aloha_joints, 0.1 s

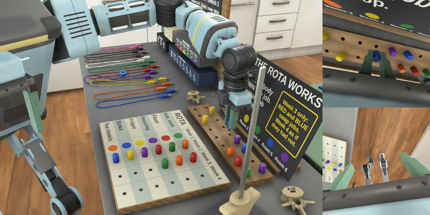R joints 152 27 -94 94 -64 97 -113, 492 -108 1043, 0 0 -100, 0 -100 0, 110. L joints -36 118 52 81 103 -73 75, 544 492 806, -1 0 -100, 87 -49 -1, 16. Torso joints 321. Base. Camera 917 -196 1307, -60 62 -51, 72 69 -1
[-0.635, 2.064, 0.903, 1.412, 1.804, -1.270, 1.301, 0.15, 2.644, 0.477, -1.648, 1.641, -1.114, 1.693, -1.966, 1.00, 0.321, 0.000, 0.000, 0.000]

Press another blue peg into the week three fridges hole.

[-0.561, 2.064, 0.901, 1.522, 1.796, -1.317, 1.405, 0.00, 2.644, 0.477, -1.648, 1.641, -1.115, 1.693, -1.966, 1.00, 0.321, 0.000, 0.000, 0.000]
